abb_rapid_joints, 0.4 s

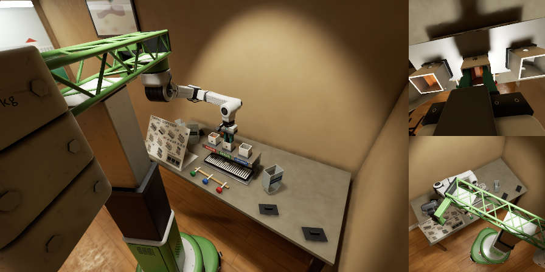R joints 9 69 101 116 -66 -90 -97, 439 -334 215, 0 0 -100, -50 -87 0, 27. Torso joints 597. Base. Camera -498 -367 890, 82 16 -55, 14 -99 -8
MoveAbsJ [9.0,68.6,101.2,116.2,-65.8,-89.8,-97.2], vmax, fine, tool0;
g_MoveTo 27.1;
Set_torso [596.5];
Set_base [0.0,0.0,0.0];

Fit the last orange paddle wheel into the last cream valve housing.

MoveAbsJ [9.4,70.3,99.4,117.5,-68.1,-90.9,-98.2], vmax, fine, tool0;
g_MoveTo 30.1;
